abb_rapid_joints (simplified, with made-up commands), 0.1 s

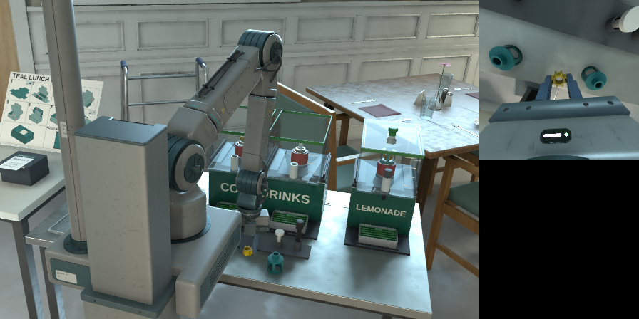R joints 17 55 -3 138 -14 -14 -28, 336 -101 763, 1 0 -100, 38 -92 0, 29. Torso joints 598. Base. Camera -857 -427 1620, 87 26 -42, 30 -95 3
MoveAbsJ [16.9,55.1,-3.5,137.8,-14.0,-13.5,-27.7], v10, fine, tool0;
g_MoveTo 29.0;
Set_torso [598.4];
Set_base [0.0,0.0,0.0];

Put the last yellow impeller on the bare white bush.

MoveAbsJ [19.3,45.2,-0.7,137.7,-15.4,-3.3,-27.3], v400, fine, tool0;
g_MoveTo 0.3;
